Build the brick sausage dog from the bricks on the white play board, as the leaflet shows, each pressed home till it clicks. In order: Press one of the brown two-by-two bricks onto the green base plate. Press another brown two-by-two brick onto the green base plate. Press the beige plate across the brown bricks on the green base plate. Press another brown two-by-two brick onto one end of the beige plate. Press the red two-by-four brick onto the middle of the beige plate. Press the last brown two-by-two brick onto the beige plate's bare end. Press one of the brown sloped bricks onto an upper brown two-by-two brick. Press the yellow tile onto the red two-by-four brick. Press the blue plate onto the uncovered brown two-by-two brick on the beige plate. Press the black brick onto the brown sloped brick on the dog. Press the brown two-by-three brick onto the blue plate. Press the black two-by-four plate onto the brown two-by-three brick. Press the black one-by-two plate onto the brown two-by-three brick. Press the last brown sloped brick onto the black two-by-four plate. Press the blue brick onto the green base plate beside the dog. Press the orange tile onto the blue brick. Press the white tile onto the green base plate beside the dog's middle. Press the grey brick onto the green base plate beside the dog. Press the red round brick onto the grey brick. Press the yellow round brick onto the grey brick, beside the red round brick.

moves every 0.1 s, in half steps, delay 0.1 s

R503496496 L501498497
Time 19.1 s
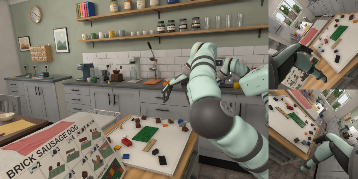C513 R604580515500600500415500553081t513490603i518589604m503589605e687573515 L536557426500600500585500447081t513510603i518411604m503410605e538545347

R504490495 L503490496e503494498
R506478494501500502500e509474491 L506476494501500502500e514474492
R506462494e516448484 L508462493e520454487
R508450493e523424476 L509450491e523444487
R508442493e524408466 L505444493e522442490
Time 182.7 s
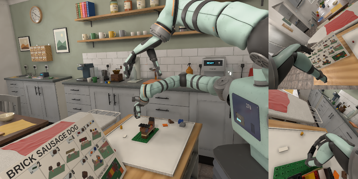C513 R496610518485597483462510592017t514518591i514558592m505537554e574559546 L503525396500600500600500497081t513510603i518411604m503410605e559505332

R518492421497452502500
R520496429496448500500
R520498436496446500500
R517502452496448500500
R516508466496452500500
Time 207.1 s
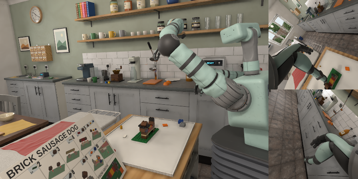C513 R620601609497600502471498596041t513513604i520566605m505566605e702570587 L541525537500600500567500426081t513510603i518411604m503410605e533505451

hold
hold
hold
hold
L505506502500504500500
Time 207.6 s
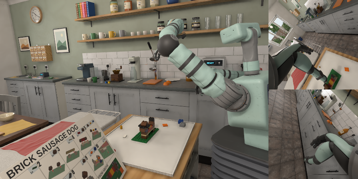C513 R620601609498600502471498596041t513513604i520566605m505566605e702570587 L540525536500600500567500426081t513510603i518411604m503410605e533505452

L507518501500508500500
L510538501500514500500
L516554505500520500500
L521570509502526499500
L525578511502530499500
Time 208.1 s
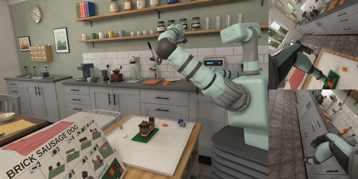C513 R620601609497600502471498596041t513513604i520566605m505566605e702570587 L544536538500600500557500418081t513510603i518411604m503410605e528511452

L527580512500530500500
L527582512500530500500
L527582512499532498500
L527582512499532498500
L525582511502530499500
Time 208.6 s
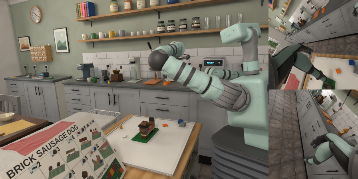C513 R620601609497600502471498596041t513513604i520566605m505566605e702570587 L551559543500600499531499405081t513510603i518411604m503410605e521524456

L525584511502530499500
L527584512502530499500
L527582512500530500500
L525582511500530500500
L526582510502532499500
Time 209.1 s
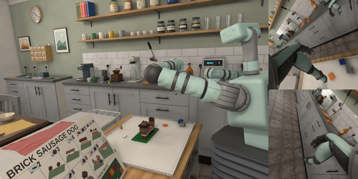C513 R620601609497600502471498596041t513513604i520566605m505566605e702570587 L558583547499600500502500400081t513510603i518411604m503410605e517540462

L527582512502532499500
L526584513500530500500
L525584511500528500500
L525582511502528499500
L522574511502526499500
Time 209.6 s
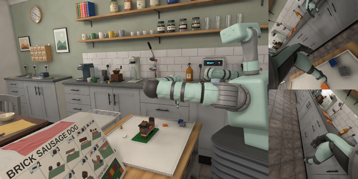C513 R620601609497600502471498596041t513513604i520566605m505566605e702570587 L565607551499600500473500404081t513510603i518411604m503410605e517558468

L520564507500522500500
L514544504500514500500
L507526501502508499500
hold
L501500497
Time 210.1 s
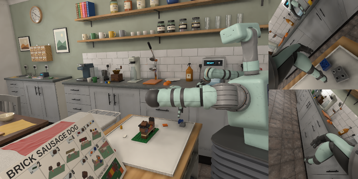C513 R620601609497600502471498596041t513513604i520566605m505566605e702570587 L569620553500600500459500409081t513510603i518411604m503410605e519567471

L501498497500500500500
hold
hold
hold
Li501500500m501500500
Li502500500
Lm502500500
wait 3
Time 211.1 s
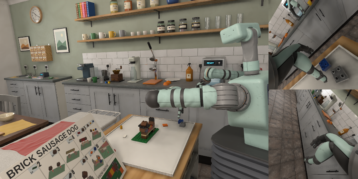C513 R620601609497600502471498596041t513513604i520566605m505566605e702570587 L569620553500600500459500409081t513510603i520411604m506410605e519567471

hold
L500498496t500498501i500505501m500503500
L500500496t500492501i500511501m500508500
Lt500488501i500514501m500512500
L501500497t500488501i500512500m500512500
L501502497i500509500m500512500
L500502496t500495499i500504500m500505500
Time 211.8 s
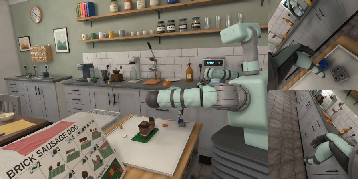C513 R620601609497600502471498596041t513513604i520566605m505566605e702570587 L569621553500600500459500409058t513497606i520428605m505425605e519568471

L500508496t500497498i500503500m500505500
L500514496t500500499i501500500m500501500
L501520497t500498500i500504500m500505500
L501522497i500502500m500502500
L501522497t500493500i500505500m500505500
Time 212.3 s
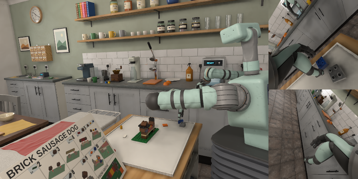C513 R620601609497600502471498596041t513513604i520566605m505566605e702570587 L569626553500600500459500409050t513494605i520432606m505431605e519571471

L501520497t500496500i500505500m500505500
L500514496t500496500i500505500m500505500
L500508496t500496500i500506500m500505500
Lt500496500i500506500m500505500
Lt500496500i500506500m500505500
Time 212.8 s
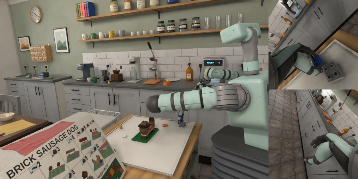C513 R620601609497600502471498596041t513513604i520566605m505566605e702570587 L569630553500600500459500409036t513487605i520440606m505438605e519573471

L501498497t500495500i500506500m500505500
Lt500495500i500506500m500505500
Lt500498500i500504500m500505500
Lt500500499i500501500m500505500
Lt500494499i499504499m500502499
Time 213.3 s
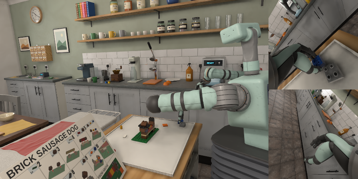C513 R620601609497600502471498596041t513513604i520566605m505566605e702570587 L569630553500600500459500409029t513486605i520444606m505444606e519574471

Lt501486498i499506498m500503498
Lt501480496i499509497m500505497
Li499509497m500507497
L501496497i499510497
L501494497t502482496m499508497
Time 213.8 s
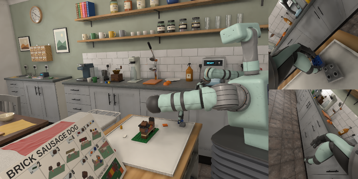C513 R620601609497600502471498596041t513513604i520566605m505566605e702570587 L569630553500600500459500409027t512484604i520445606m506444605e519574471

L500494496
hold
hold
hold
L501484497
L500466496
